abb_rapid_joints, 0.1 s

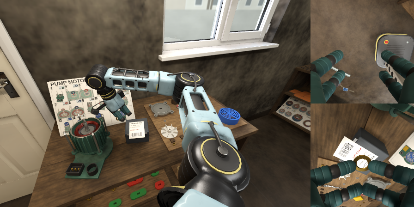R joints 96 70 -90 98 82 -107 44, 449 -425 178, -10 -26 -96, 95 -31 -1, 14, tips 19 -15 109, 19 15 109, -19 6 108, -19 -6 108. L joints 125 102 -98 128 -78 115 -60, 303 400 241, 0 0 -100, 0 -100 0, 56, tips 19 36 131, 19 -36 131, -19 -37 131, -19 36 131. Torso joints 619. Base. Head -62 34. Camera 94 -78 578, 39 -73 -57, -88 -47 0
T_ROB_R: MoveAbsJ [96.4,70.3,-90.2,98.3,81.7,-107.3,44.1], vmax, fine, tool0;
T_ROB_R: g_MoveTo 14.1;
T_ROB_R: Set_thumb [18.7,-14.9,109.1];
T_ROB_R: Set_index [18.6,15.4,108.7];
T_ROB_R: Set_middle [-18.6,6.3,108.0];
T_ROB_R: Set_ring [-18.6,-6.3,108.1];
T_ROB_L: MoveAbsJ [125.2,101.8,-97.9,128.1,-78.4,114.8,-60.4], vmax, fine, tool0;
T_ROB_L: g_MoveTo 56.3;
T_ROB_L: Set_thumb [18.8,36.0,131.0];
T_ROB_L: Set_index [18.6,-36.4,130.9];
T_ROB_L: Set_middle [-18.6,-36.5,130.9];
T_ROB_L: Set_ring [-18.6,36.3,131.0];
Set_torso [619.4];
Set_base [0.0,0.0,0.0];
Set_head [-61.7,34.5];

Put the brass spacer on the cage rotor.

T_ROB_R: MoveAbsJ [97.2,56.8,-88.7,85.9,83.3,-107.7,45.4], vmax, fine, tool0;
T_ROB_R: g_MoveTo 0.0;
T_ROB_R: Set_thumb [18.7,-12.6,106.9];
T_ROB_R: Set_index [18.6,11.3,106.2];
T_ROB_R: Set_middle [-18.6,3.8,106.7];
T_ROB_R: Set_ring [-18.6,-3.8,106.9];
T_ROB_L: MoveAbsJ [125.2,101.8,-97.8,128.1,-78.3,114.8,-60.5], vmax, fine, tool0;
T_ROB_L: g_MoveTo 56.2;
T_ROB_L: Set_thumb [18.8,36.2,131.0];
T_ROB_L: Set_index [18.6,-36.6,130.9];
T_ROB_L: Set_middle [-18.6,-36.7,130.9];
T_ROB_L: Set_ring [-18.6,36.1,131.0];
Set_base [0.0,-0.1,0.0];
